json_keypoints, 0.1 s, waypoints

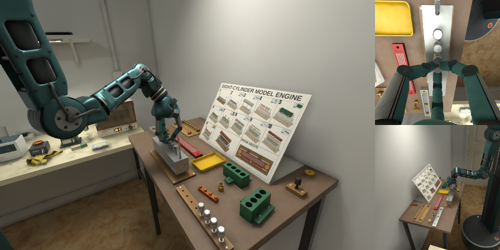R 386 -109 117, -1 2 -100, -37 93 2, 11, tips 0 -13 152, 13 7 152, -11 6 152. Base. Camera -116 -415 395, 85 38 -37, 38 -92 -7
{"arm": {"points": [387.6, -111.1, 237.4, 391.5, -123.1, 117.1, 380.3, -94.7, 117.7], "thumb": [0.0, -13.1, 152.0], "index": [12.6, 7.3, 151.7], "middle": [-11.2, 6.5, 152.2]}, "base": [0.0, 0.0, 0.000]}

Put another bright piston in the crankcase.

{"arm": {"points": [387.8, -110.8, 237.0, 389.8, -118.0, 116.8, 382.4, -99.4, 117.3], "thumb": [0.0, -12.7, 151.5], "index": [12.2, 6.3, 151.2], "middle": [-10.3, 6.0, 151.7]}, "base": [0.0, 0.0, 0.001]}
